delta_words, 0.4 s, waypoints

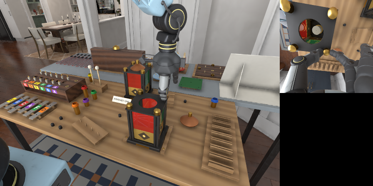R 89 331 525, 0 100 0, 30 0 95, 18, tips 0 -21 175, 30 111 168, 0 20 177, -30 112 167. Base. Camera 541, -2 53 85, 100 4 0

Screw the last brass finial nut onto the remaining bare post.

R right 0 cw 2 close 14t500525489i500488507m500461479r500488507 B500500500
